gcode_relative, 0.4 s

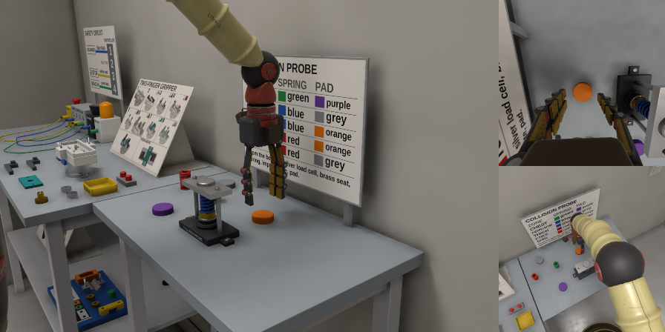R 726 143 68, 1 0 -100, -93 -37 -1, 67. Camera 467 -797 422, 23 93 -28, 97 -24 -3

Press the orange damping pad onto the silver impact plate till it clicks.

G91 G1 X-1.2 Y-0.8 Z-24.5
